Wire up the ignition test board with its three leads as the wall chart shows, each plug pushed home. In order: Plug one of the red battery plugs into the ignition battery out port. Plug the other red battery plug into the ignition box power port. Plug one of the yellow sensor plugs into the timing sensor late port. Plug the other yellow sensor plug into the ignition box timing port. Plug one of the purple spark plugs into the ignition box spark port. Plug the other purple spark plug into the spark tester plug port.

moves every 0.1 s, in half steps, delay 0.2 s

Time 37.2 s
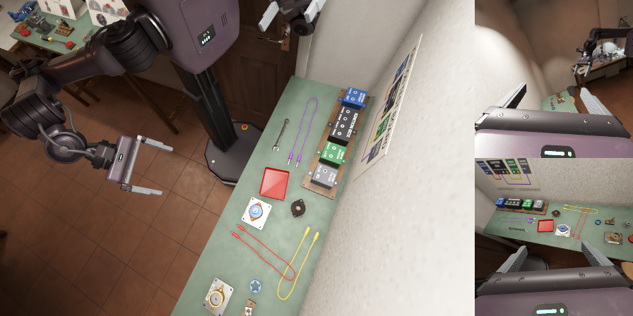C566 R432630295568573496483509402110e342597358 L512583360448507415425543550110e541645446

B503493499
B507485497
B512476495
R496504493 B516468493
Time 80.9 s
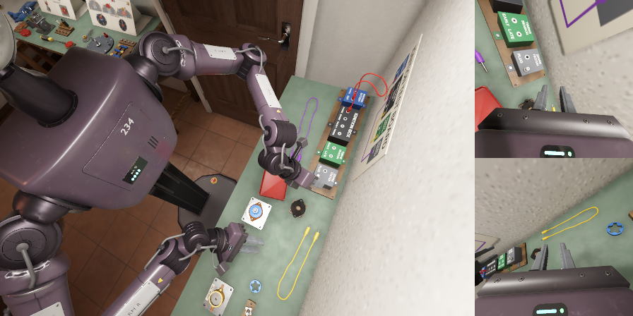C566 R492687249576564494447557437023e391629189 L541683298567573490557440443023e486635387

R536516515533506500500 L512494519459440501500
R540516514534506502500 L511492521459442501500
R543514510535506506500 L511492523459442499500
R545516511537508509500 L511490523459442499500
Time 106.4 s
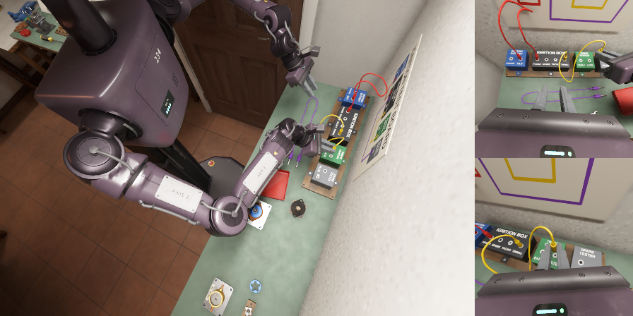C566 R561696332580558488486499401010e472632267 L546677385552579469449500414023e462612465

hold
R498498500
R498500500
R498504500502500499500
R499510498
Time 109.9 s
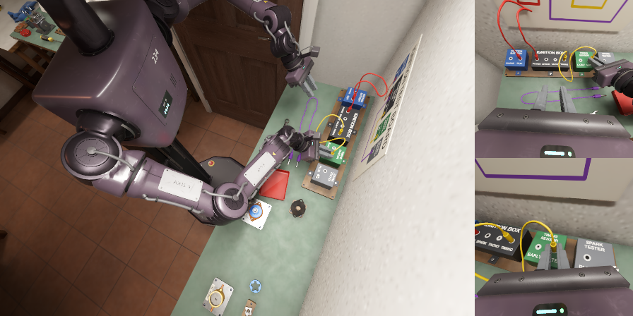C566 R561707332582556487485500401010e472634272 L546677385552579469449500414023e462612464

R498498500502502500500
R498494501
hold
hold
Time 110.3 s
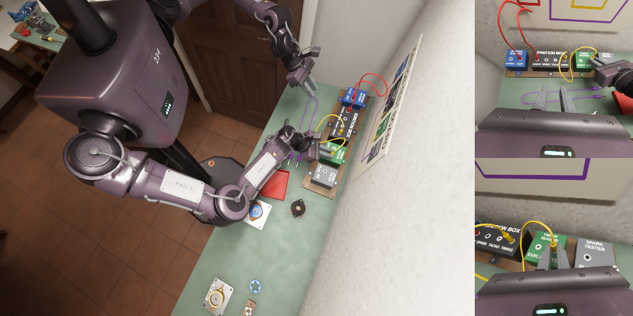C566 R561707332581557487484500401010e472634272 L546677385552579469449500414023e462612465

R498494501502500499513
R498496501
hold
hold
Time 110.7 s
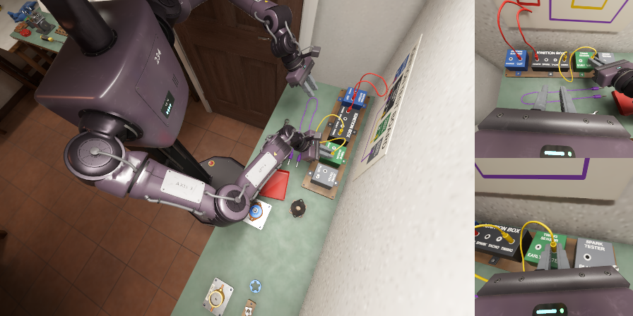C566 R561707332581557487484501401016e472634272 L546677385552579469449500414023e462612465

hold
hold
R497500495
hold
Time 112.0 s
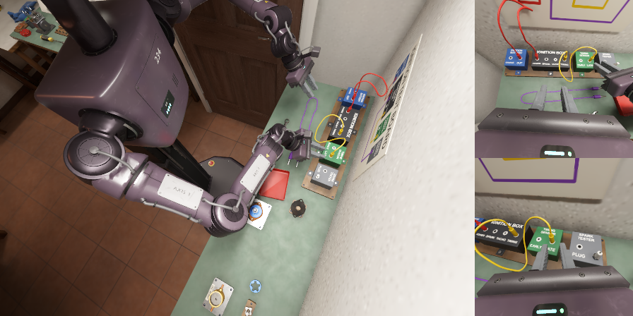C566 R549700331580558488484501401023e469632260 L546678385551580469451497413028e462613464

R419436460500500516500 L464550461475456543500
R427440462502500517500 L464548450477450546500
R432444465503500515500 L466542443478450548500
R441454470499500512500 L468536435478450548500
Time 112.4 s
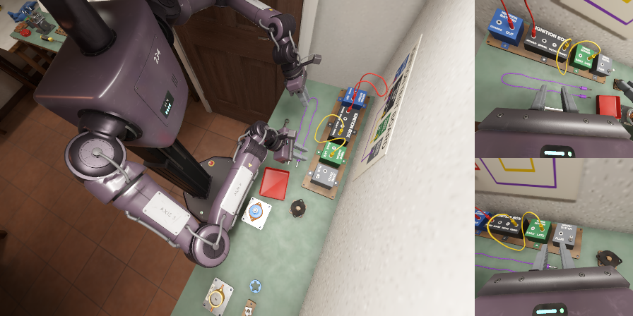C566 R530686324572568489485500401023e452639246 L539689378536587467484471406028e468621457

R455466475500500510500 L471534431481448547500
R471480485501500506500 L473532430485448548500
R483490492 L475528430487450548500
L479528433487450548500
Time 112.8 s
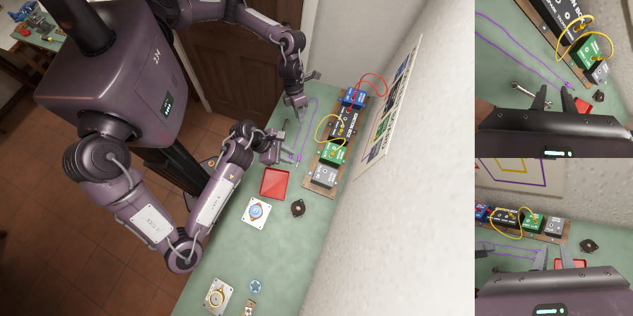C566 R519677318566575491485500401023e436649248 L533697364516592463533460415028e475630445

L482528438488450549500
L481524448491452547500
L484520461492458543500
L488520474494466535500e514504466
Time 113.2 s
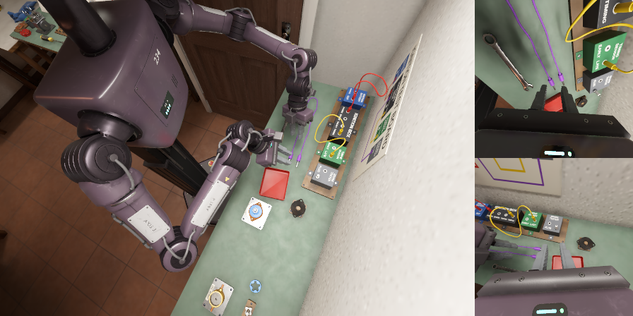C566 R518676317566575490485500401023e436649247 L528704349497590457575473439028e480637431

L490516483495474528500e515494479
L496510493498482518500e511494486
L497506497500490510500
L496502499499496504500
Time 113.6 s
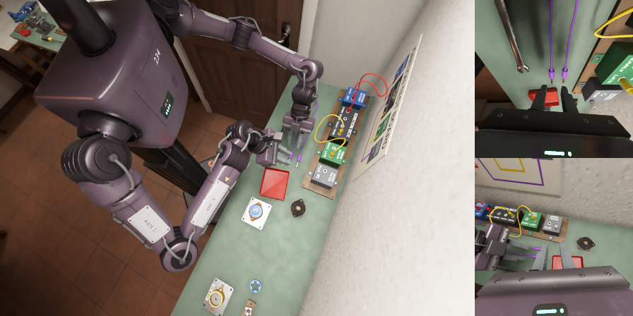C566 R518676317566575490485500401023e436649247 L526708344485586451592493460028e482637426

hold
L498498501500500500500
hold
hold
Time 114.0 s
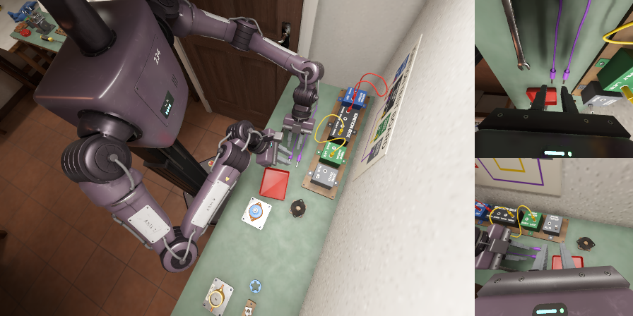C566 R518676317566575490485500401023e436649247 L526709344484585450593496463028e482637426

hold
L498498500
R498500501
hold
R498498501
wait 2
L497506497
L495516495
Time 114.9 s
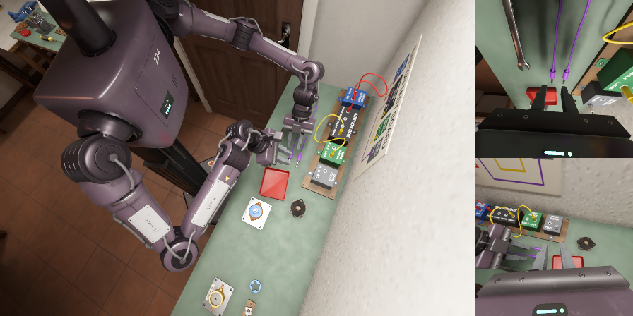C566 R518676318566575490485500401023e436649247 L526708344484585450593496463028e482637426

L490530489
L489540485
L491544486
L493540488
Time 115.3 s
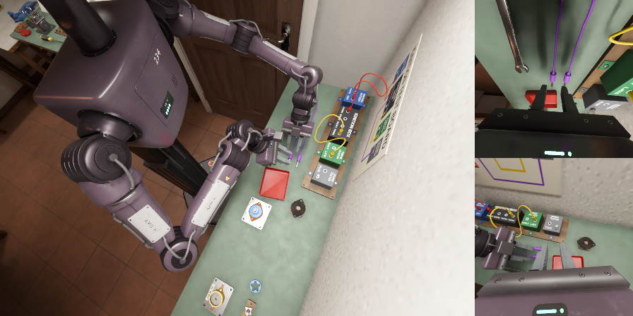C566 R518676318566575490485500401023e436649247 L525715342484585450593496463028e481639423

L495532495
L497524497
L496516501
L496510501
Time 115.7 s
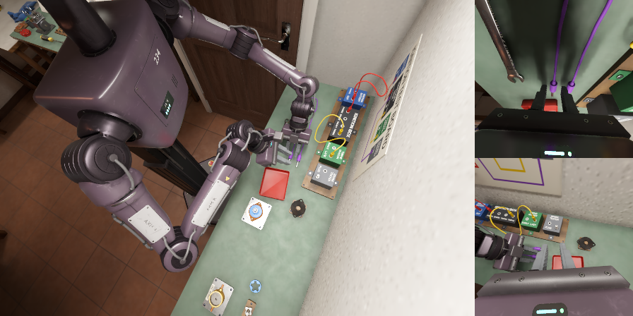C566 R518676318566575490485500401023e436649247 L524723340484585450593496463028e481641420

hold
L498502500
hold
hold
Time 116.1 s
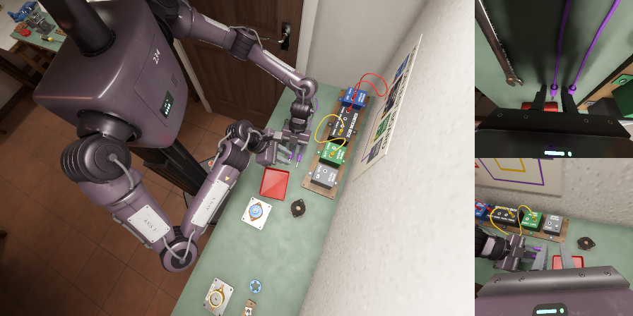C566 R518676318566575490485500401023e436649247 L524724340484585450593496463028e481641419

L498500500500498498472
hold
L498498500500500500500
hold
hold
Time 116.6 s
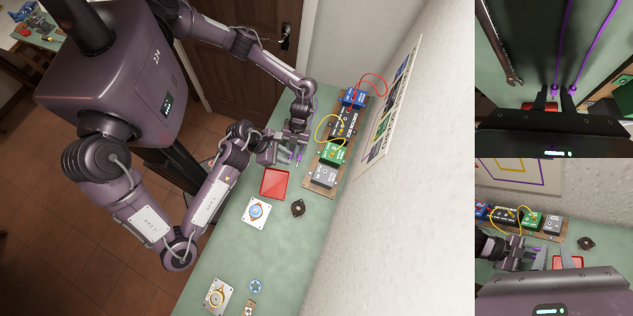C566 R518676318566575490485500401023e436649247 L524723340484585450593496464014e481641419

hold
L496498499
hold
hold
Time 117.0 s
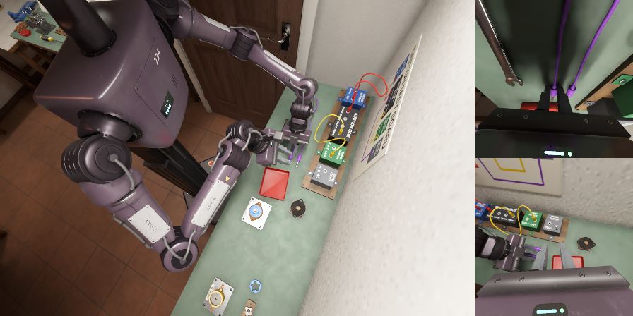C566 R518676318566575490485500401023e436649247 L524724340484585450593496464013e481641419

hold
L498486501
L499472504500502498500
L505452514500506492500
L511438523500514484500
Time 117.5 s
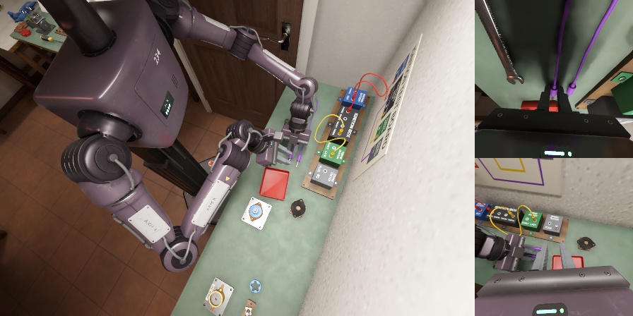C566 R518676318566575490485500401023e436649247 L524721340485585450593495463013e481641421

L517438533502530467500
L521446540505542454500
L526454545508546448500
L528458548510546449500
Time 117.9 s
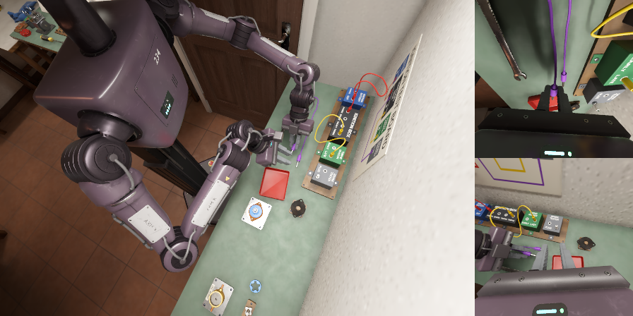C566 R518676318566575490485500401023e436649247 L528708347495589454580476445013e480636431

L531460552514544450500
L532464557518544449500
L533464559522544450500
L535462562526542453500
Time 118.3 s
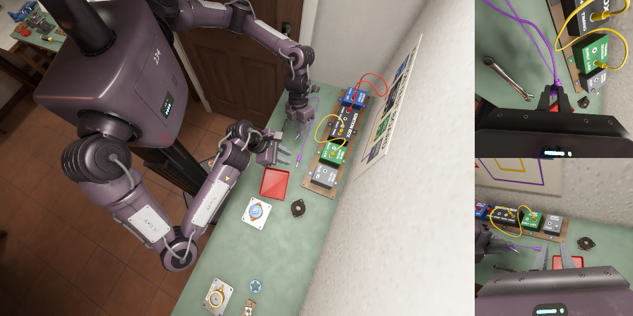C566 R518676318566575490485500401023e436649247 L535700359516591462542459419013e478628443

L537460562529540454500
L535462562533538454500
L532462557532534458500
L527464550531530464500
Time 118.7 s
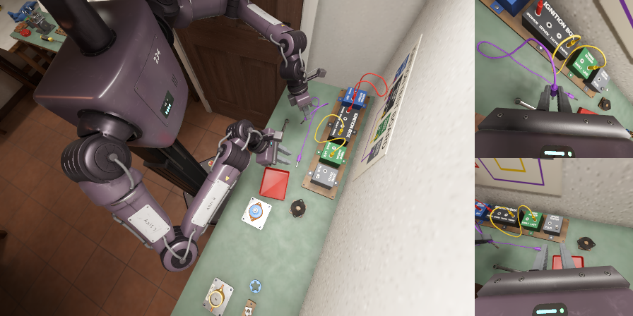C566 R518676318566575490485500401023e436649247 L544691373538589474501471404013e474620452

L522468538527524472500
L516476528524518479500
L510482519516510485500
L504488509511506490500
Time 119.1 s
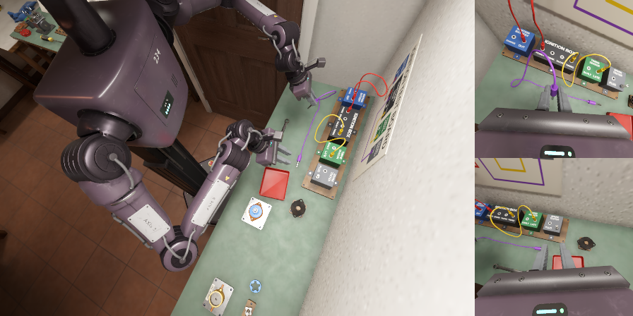C566 R518676318566575490485500401023e436649247 L549685382553583483478494403013e471615457

L499494504
hold
hold
hold
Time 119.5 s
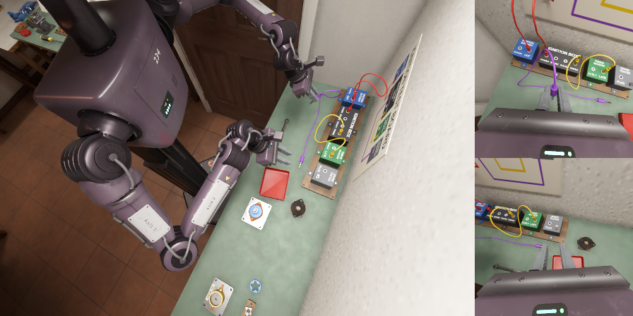C566 R518676318566575490485500401023e436649247 L550683383556581486475500403013e470615458

hold
L499498498
L503500497499500498500
L516502493497502493500
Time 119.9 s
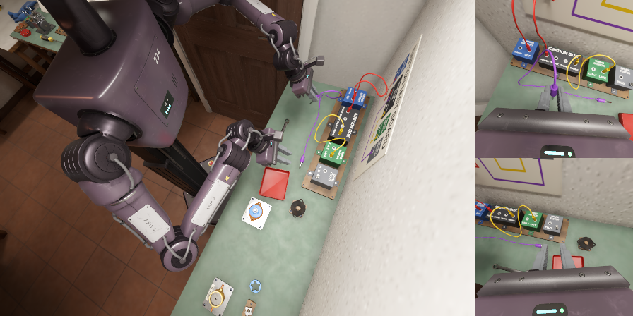C566 R518676318566575490485500401023e436649247 L550683383556581486475500403013e471615458

L536506488496504489500
L565506478494504480500
L587510471492506473500
L598514470489506469500
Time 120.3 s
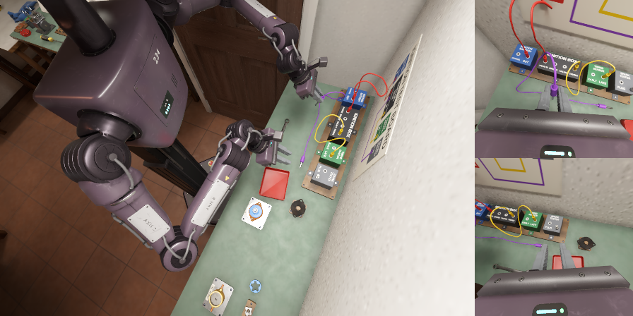C566 R518676318566575490485500401023e436649247 L559685381563576482473499404013e472617456

L593516471489506467500
L573520476493506470500
L547522482493504476500
L525520489495502485500
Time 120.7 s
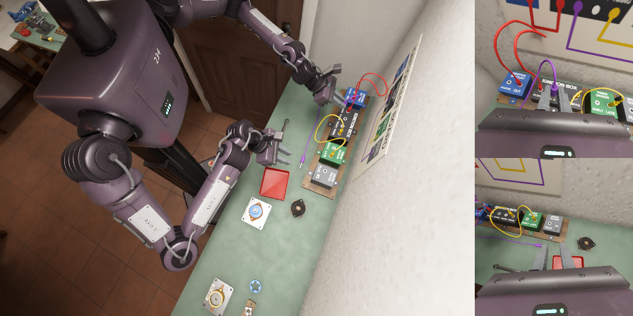C566 R518676318566575490485500401023e436649247 L579689375577559474468500405013e476624448

L510514494498502491500
hold
hold
hold
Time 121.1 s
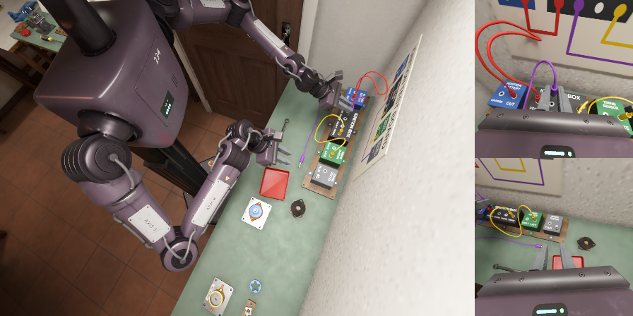C566 R518676318566575490485500401023e436649247 L583693374581552472467500406013e477627445

L496504499
L496510501
L496514499
L496516499
L496516499
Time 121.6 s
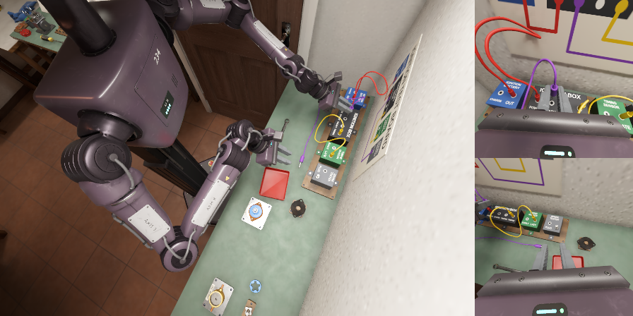C566 R518676318566575490485500401023e436649247 L583694374581552472467500406013e477628444

L498514500
L499510498
L496508499
L496508499
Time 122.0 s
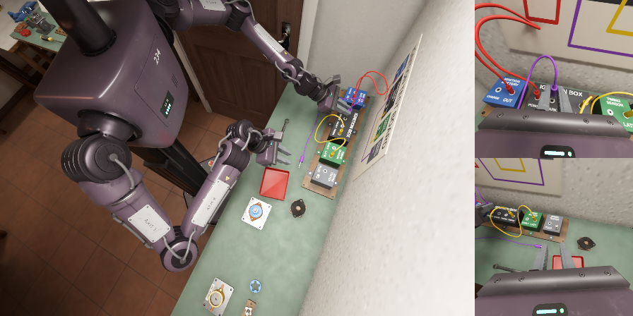C566 R518676318566575490485500401023e436649247 L583698374581552472467500406013e477629443

L498508500
L498508500
L496508499
hold
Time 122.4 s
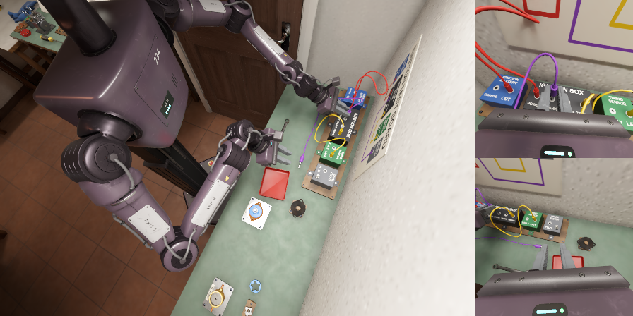C566 R518676318566575490485500401023e436649247 L583700374581552472467500406013e477630442

hold
hold
hold
L499510498
L498524500
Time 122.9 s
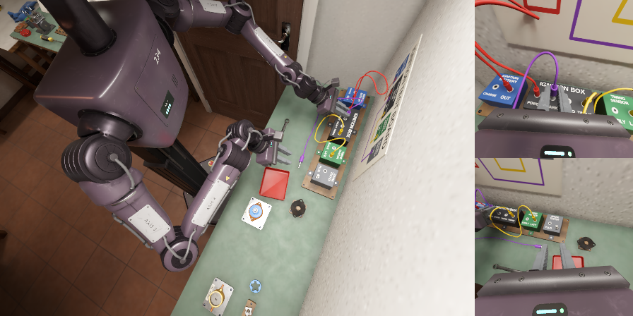C566 R518676318566575490485500401023e436649247 L583701374581552472467500406013e477631442

L496530499
L496542501503500505500
R502502499500500502500 L493544503504502507500
L493552504506502510500
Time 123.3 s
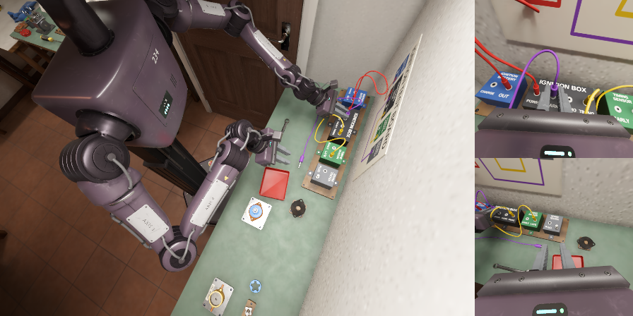C566 R517676318566575490485500401023e436649247 L583704374581551472468500405013e477632440

L490560506507502512500
L490562506507502514500
L488556507
L488552507
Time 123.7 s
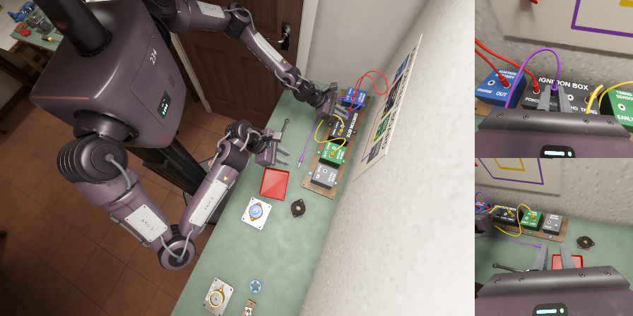C566 R517676318565575490485500401023e435650248 L583707374581552472467501406013e478633438

L488554507
hold
hold
L490542506505500512500
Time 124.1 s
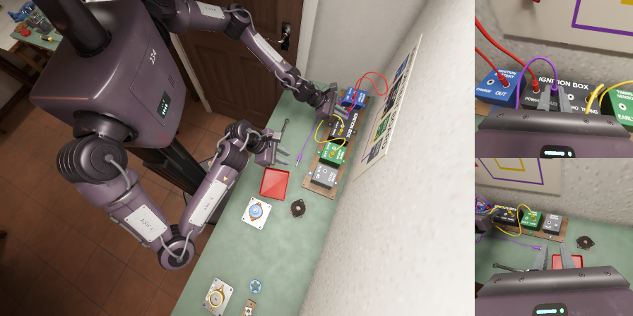C566 R517676318565575490485500401023e436650248 L583707374581551472467500406013e478634438

L493532504504500509500
L493522503503500507500
R500498502 L496512501501500504500
L496506499
